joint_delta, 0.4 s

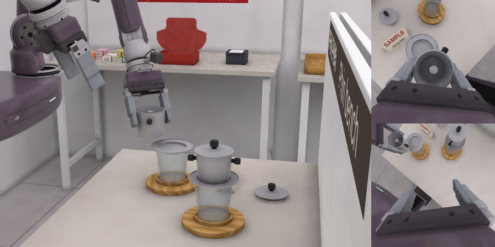R joints 2 -19 13 138 35 38 105, 310 -119 329, 27 34 -90, 73 -69 -5, 94. L joints 16 6 42 119 88 30 25, 369 160 166, 30 -43 -85, -82 -57 0, 79. Torso joints 791. Base. Camera 684 -1040 521, -18 94 -28, 98 19 0

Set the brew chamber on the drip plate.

L448566458442489489570490 B500500500
